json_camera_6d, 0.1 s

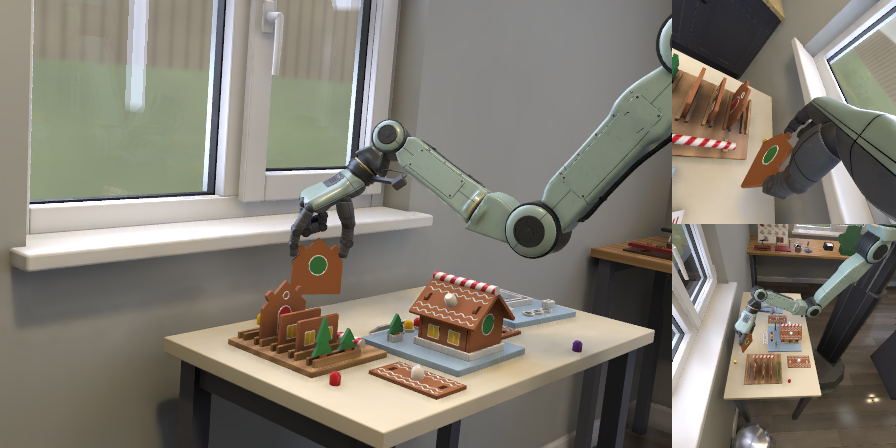R -35 50 1726, -16 93 32, -94 -4 -33, 57, tips 20 4 149, 20 107 150, 8 54 76, -14 52 67. Base. Camera 501, 8 -98 -17
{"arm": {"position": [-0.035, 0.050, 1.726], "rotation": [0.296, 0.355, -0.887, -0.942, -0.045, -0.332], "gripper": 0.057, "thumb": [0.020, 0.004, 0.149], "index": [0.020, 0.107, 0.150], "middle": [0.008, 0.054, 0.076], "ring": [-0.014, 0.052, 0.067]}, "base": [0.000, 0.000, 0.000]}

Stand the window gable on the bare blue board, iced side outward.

{"arm": {"position": [-0.015, 0.046, 1.745], "rotation": [0.139, 0.344, -0.929, -0.983, -0.068, -0.173], "gripper": 0.042, "thumb": [0.020, 0.014, 0.149], "index": [0.020, 0.097, 0.151], "middle": [0.008, 0.054, 0.076], "ring": [-0.014, 0.052, 0.067]}, "base": [0.000, 0.000, 0.000]}
